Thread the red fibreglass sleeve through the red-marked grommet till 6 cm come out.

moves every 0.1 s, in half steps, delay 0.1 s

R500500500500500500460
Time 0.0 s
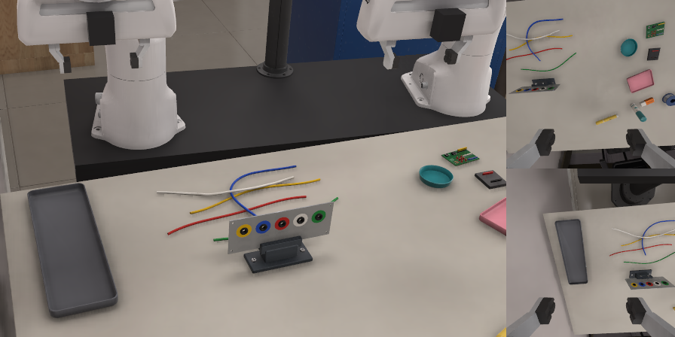C534 R455604458500600500596500529080e454520574 L565599464500600500596500529080e615518570

R508506501500502500460
R518516501500506500460
R534530503500516500500
R548542504500526500500
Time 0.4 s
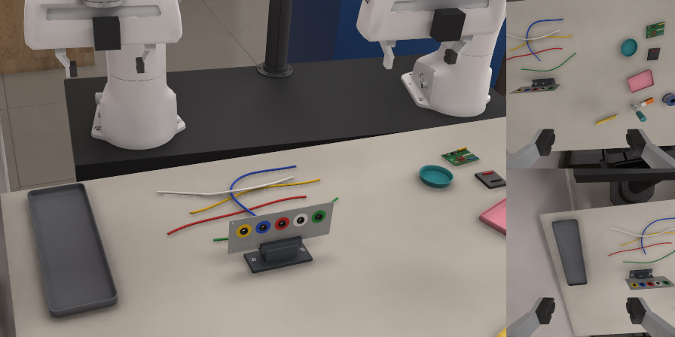C534 R458607458500600500597500525072e455520573 L565599464500600500596500529080e615518570

R556550505500530500460
R558552505500534500472
R556552505498534500500
R552550504498534498500
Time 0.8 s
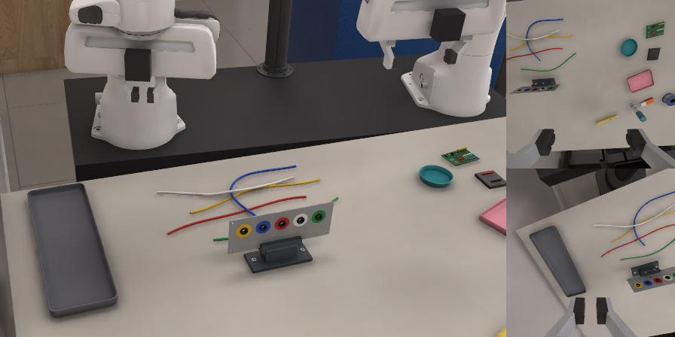C534 R470618459499600500600501499013e457518568 L565599464500600500596500529080e615518570

R548548504500534498500
R546548504500534500500
R544548504498534500500
R540546501498534498500
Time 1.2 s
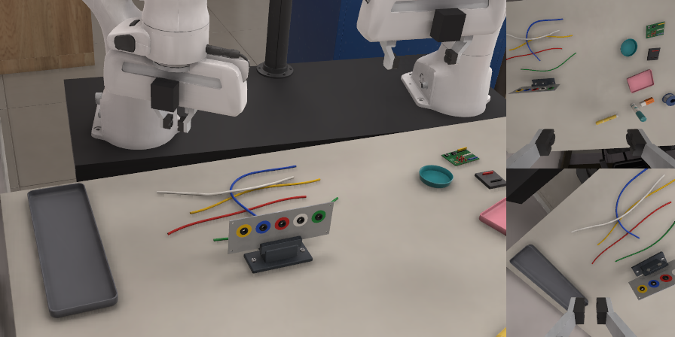C534 R481629460499600500596501473013e460516560 L565599464500600500596500529080e615518570

R536546501500534498500
R534544503500534498500
R530542502498534498500
R528542502498534500500
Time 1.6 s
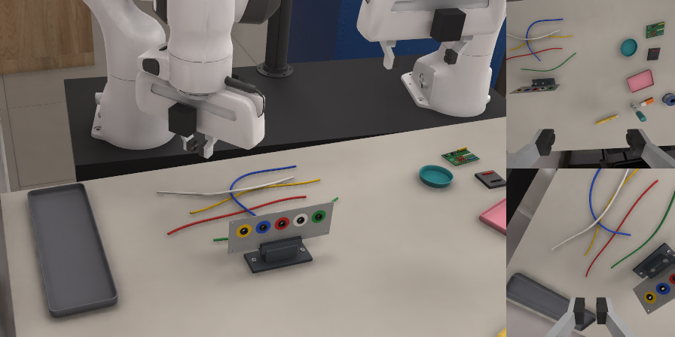C534 R489639461500600500585500447013e463515550 L565599464500600500596500529080e615518570

R524542500500534500500
R520540500500534500500
R518538501500534500500
R516536501498534498500
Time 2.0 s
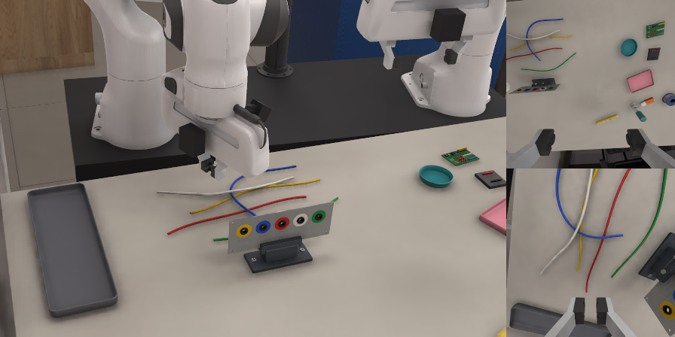C534 R494648461499600501567501426013e465515538 L565599464500600500596500529080e615518570

R512536499498528498500
R508540501500520500500
R506536500500510500500
R502528500
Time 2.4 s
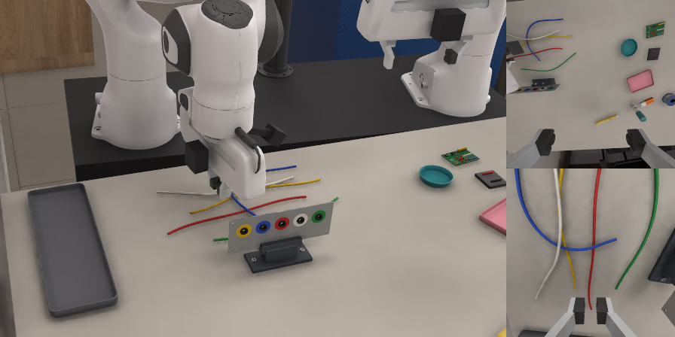C534 R497656461499600500552501414013e464516525 L565599464500600500596500529080e615518570

R502516500
hold
R500500502500500500500
hold
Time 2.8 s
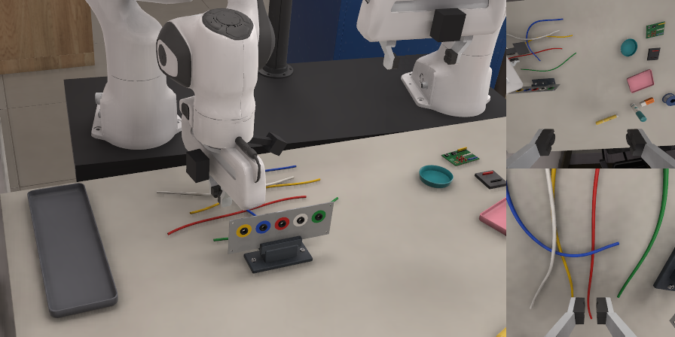C534 R497659461500600500552500414013e462517519 L565599464500600500596500529080e615518570

R500500500
R500506500500504500500
R500514500500508500500
R500522500500510500500
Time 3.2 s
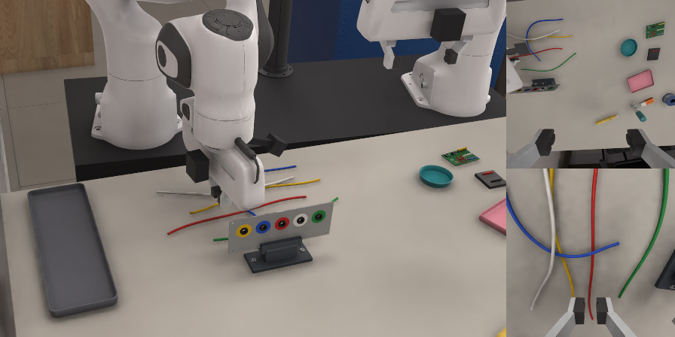C534 R497660462500600500549500413013e462518519 L565599464500600500596500529080e615518570

R500530500500514498500
R500532500500510498500
R500528500500504500500
R500518500
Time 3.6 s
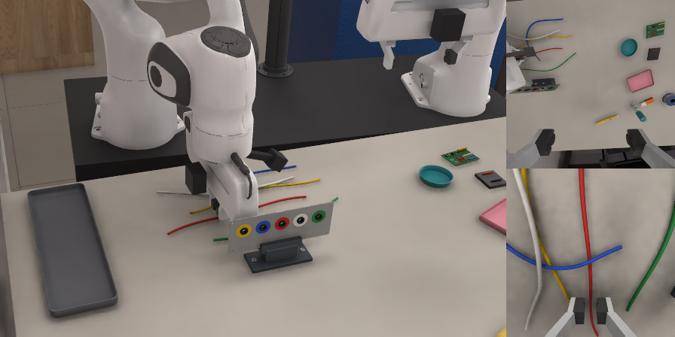C534 R497666462500600500542500409013e461521510 L565599464500600500596500529080e615518570

R500512500
R500506500
hold
R500500500500500500488
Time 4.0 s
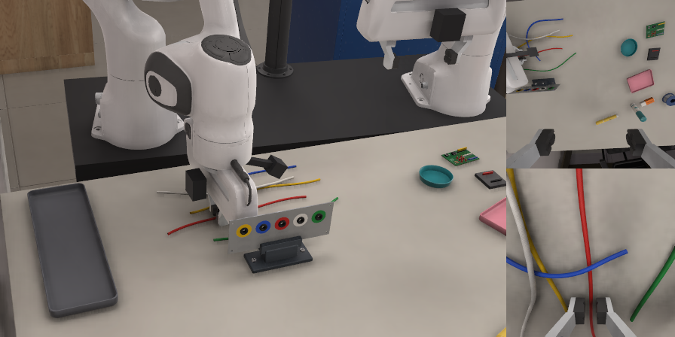C534 R497668462500600500542500409013e461522506 L565599464500600500596500529080e615518570

hold
hold
hold
hold
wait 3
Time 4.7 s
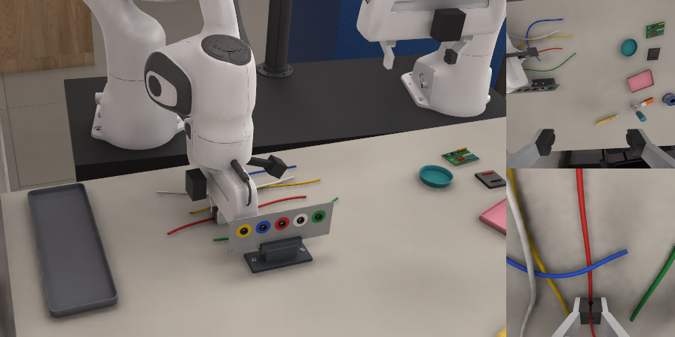C534 R497668462500600500542500409003e461522506 L565599464500600500596500529080e615518570

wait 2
R500484500
R500466498
R500442498
R500424500
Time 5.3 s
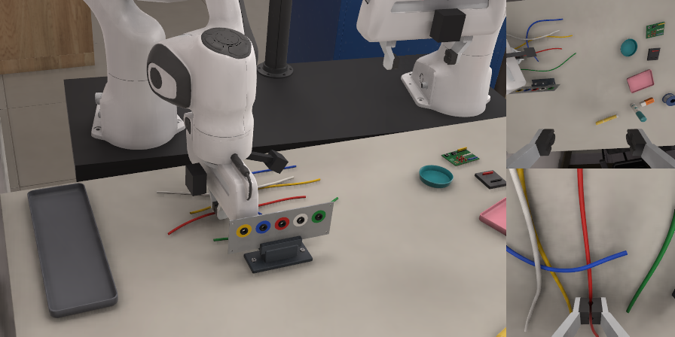C534 R497665461500600500542500409003e461520511 L565599465500600500596500529080e615518570

R502414504500492502500
R503414506500482502500
R508432505500474500500
R508454505502470500500
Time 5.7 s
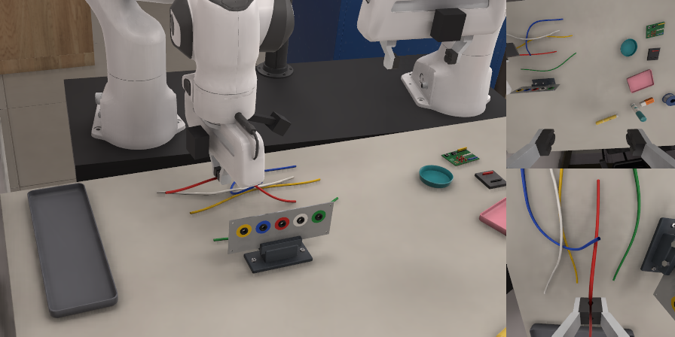C534 R498647462500600500548500412003e466515538 L565599464500600500596500529080e615518570

R508470503502468502500
R508474503500466500500
R510480505500464500500
R510486505500466500500
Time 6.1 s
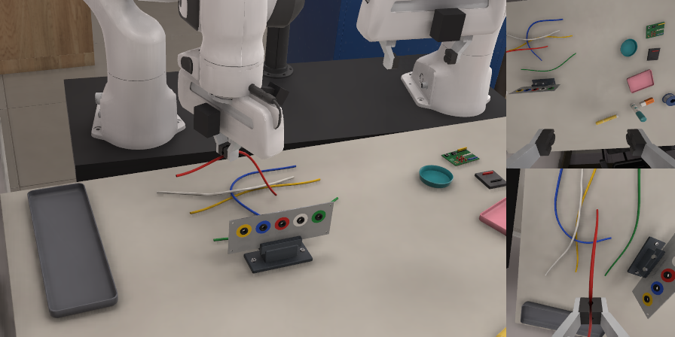C534 R499639463500600500569500428003e466515548 L565599465500600500596500529080e615518570

R512490505500466500500
R512494505500466500500
R512498505502468500500
R511500507502468500500
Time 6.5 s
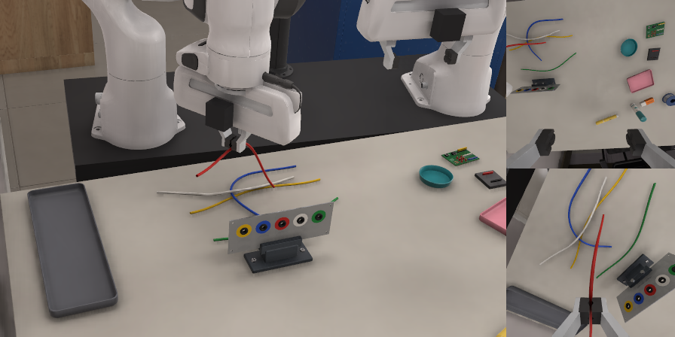C534 R502636464500600500586500449003e464515550 L565599464500600500596500529080e615518570

R511504507500466500500
R511508507500466500500
R512510505500466500500
R514512505500466500500
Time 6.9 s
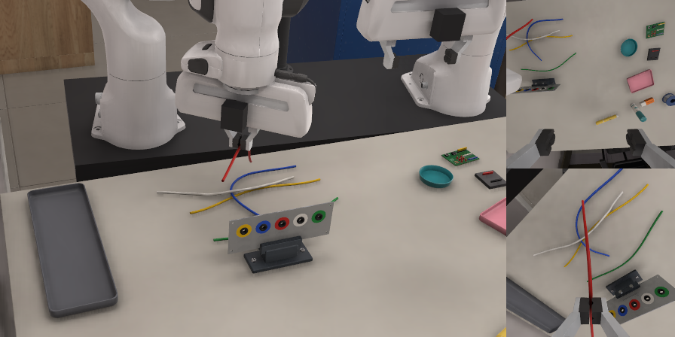C534 R504637466500600500596500474003e463515549 L565599464500600500596500529080e615518570

R512514505500466500500
R510516503500466498500
R510516503500466498500
R508518503500468500500
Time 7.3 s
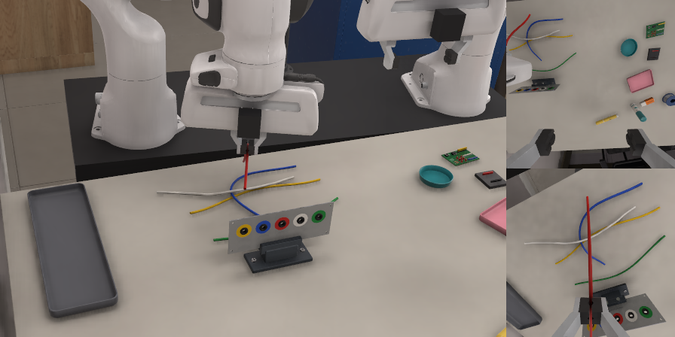C534 R507640466500600500600500501003e463514545 L565599464500600500596500529080e615518570

R508520501498468500500
R506520498498468500500
R506522497500474500500
R506526495500482500500
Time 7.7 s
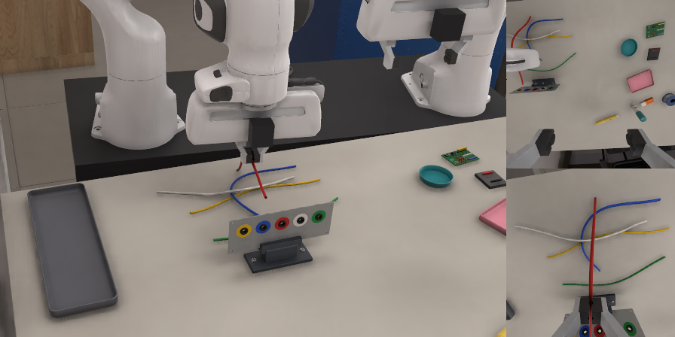C534 R509644467500600500596500527003e464514539 L565599464500600500596500529080e615518570

R507524493500490500500
R505518490
hold
R500502498
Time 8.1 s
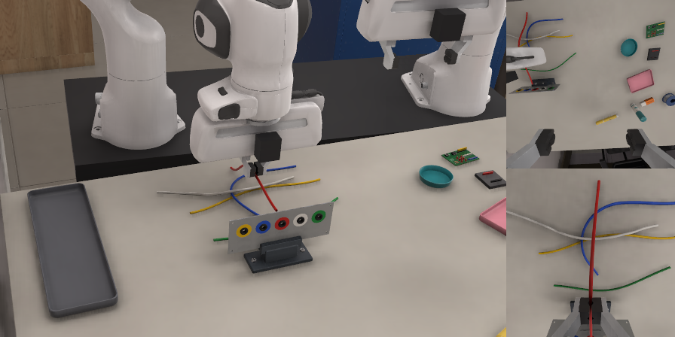C534 R510649465499600500593500536003e465515531 L565599464500600500596500529080e615518570

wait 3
R500500500
hold
R502502496
R505504490
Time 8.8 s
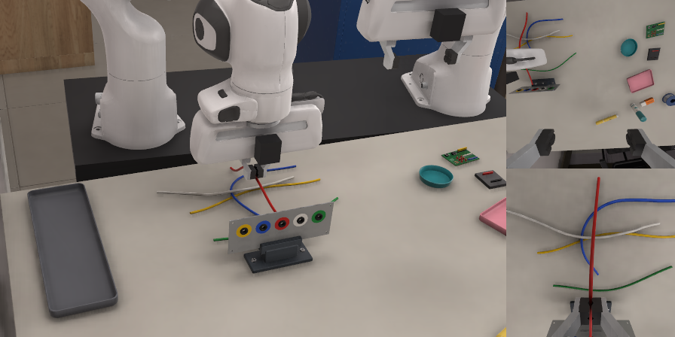C534 R510650465500600500594500535003e465515530 L565599464500600500596500529080e615518570

R505504486
R503504488
R505500490
R505500490
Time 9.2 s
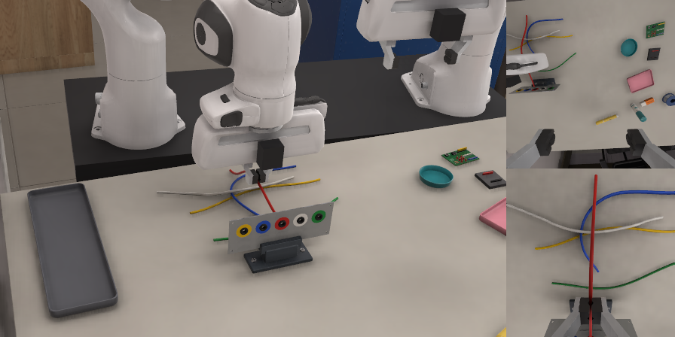C534 R511651462500600500594500535003e465516527 L565599464500600500596500529080e615518570

R505500488
R503502486
R505500484
R508502481
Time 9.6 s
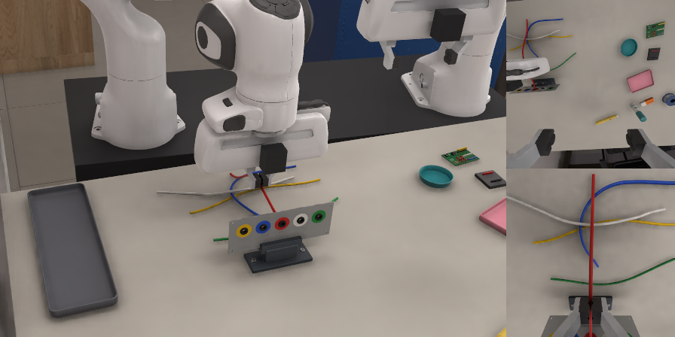C534 R512651460500600500594500535003e465516524 L565599464500600500596500529080e615518570

R508502475
R510502471
R510502471
R513502467
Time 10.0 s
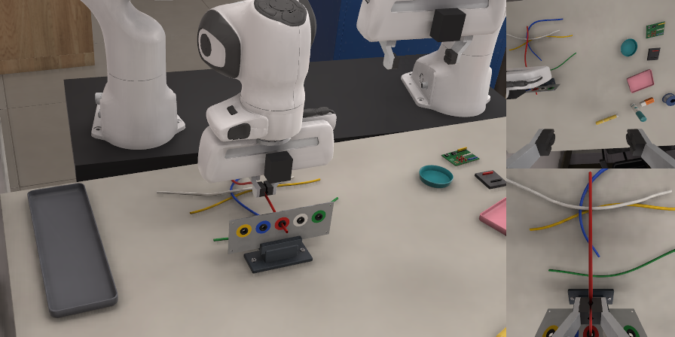C534 R514651454500600500594500535003e466518519 L565599464500600500596500529080e615518570

R513502463
R513504463
R511502469
R510502475
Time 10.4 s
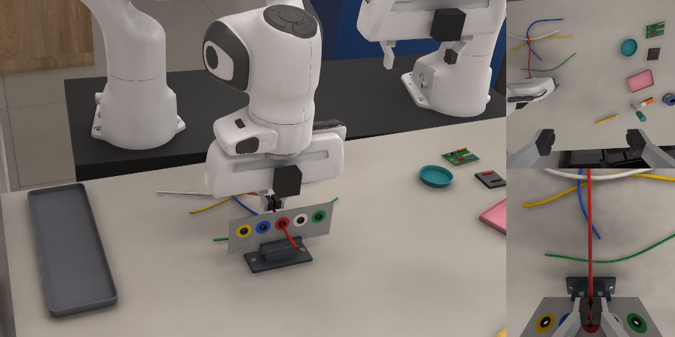C534 R517652447500600500594500535003e466520512 L565599464500600500596500529080e615518570

R507500483
R505500490
hold
hold
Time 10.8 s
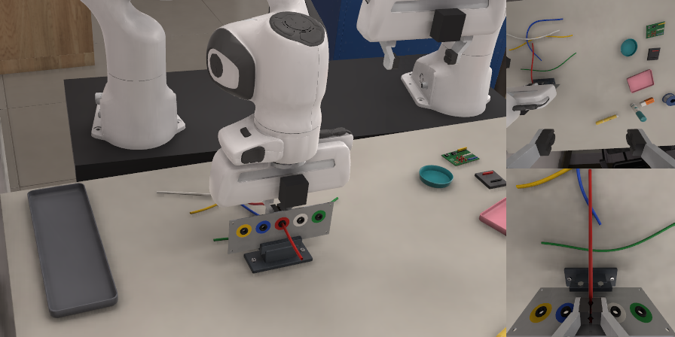C534 R519652442500600500594500535003e466522509 L565599464500600500596500529080e615518570

hold
R500500500500500500517
hold
hold
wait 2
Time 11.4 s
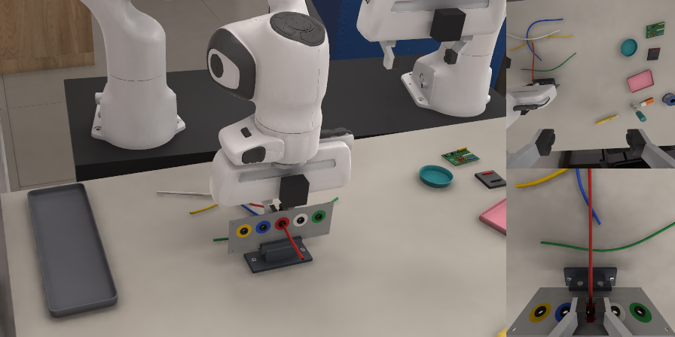C534 R519652443500600500594500535018e466522509 L565599464500600500596500529080e615518570

hold
R500500500500500500540
R498492504500500500540
R495480508500500500539
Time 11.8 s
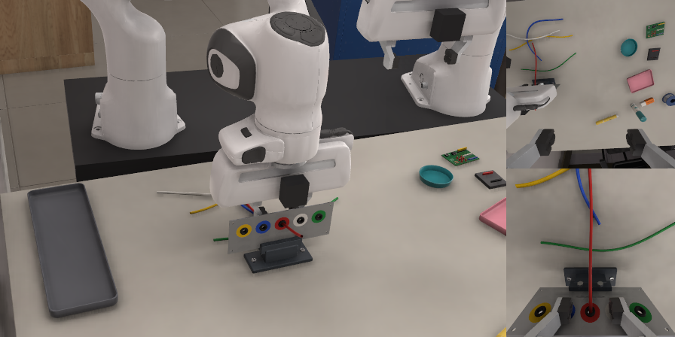C534 R519652443500600500594500535051e466522509 L565599464500600500596500529080e615518570

R493462517
R490446529
R487438539
R484440543
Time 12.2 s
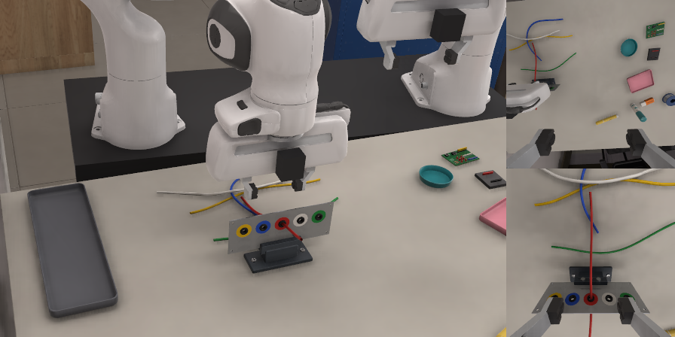C534 R517642448500600500594500535063e465518519 L565599464500600500596500529080e615518570

R484444547
R482448549
R485462539
R490476525
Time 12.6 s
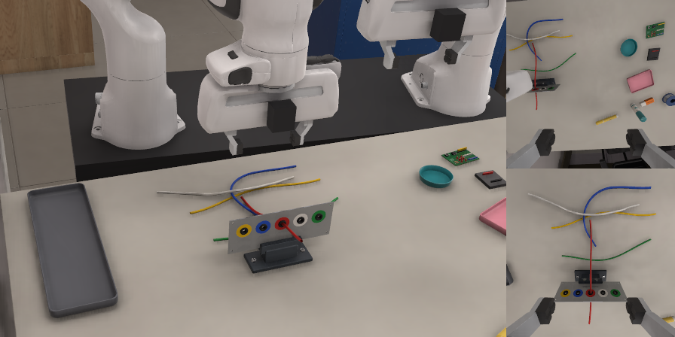C534 R513630458500600499593500535080e463514541 L565599465500600500596500529080e615518570

R497490512
R500496504
hold
hold
